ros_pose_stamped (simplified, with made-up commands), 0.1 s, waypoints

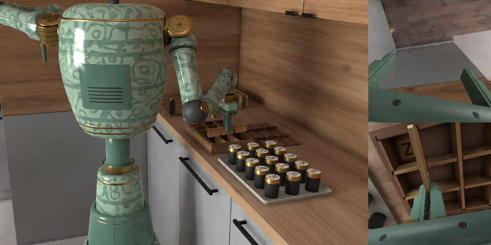R 128 -434 80, 1 -6 -100, 93 38 -1, 5. L 426 369 303, 0 0 -100, 0 100 0, 110. Base. Camera -1687 -367 674, 95 6 -30, 7 -100 1
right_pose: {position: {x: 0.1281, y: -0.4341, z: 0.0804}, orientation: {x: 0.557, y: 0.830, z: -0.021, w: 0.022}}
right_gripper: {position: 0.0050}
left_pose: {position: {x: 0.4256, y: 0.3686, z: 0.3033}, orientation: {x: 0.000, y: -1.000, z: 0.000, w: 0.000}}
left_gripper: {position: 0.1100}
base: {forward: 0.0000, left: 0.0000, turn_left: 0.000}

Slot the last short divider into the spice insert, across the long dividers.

right_pose: {position: {x: 0.1294, y: -0.4347, z: 0.0752}, orientation: {x: 0.556, y: 0.830, z: -0.021, w: 0.023}}
right_gripper: {position: 0.0000}
left_pose: {position: {x: 0.4254, y: 0.3688, z: 0.3035}, orientation: {x: 0.001, y: -1.000, z: 0.000, w: 0.000}}
base: {forward: -0.0001, left: -0.0002, turn_left: 0.000}
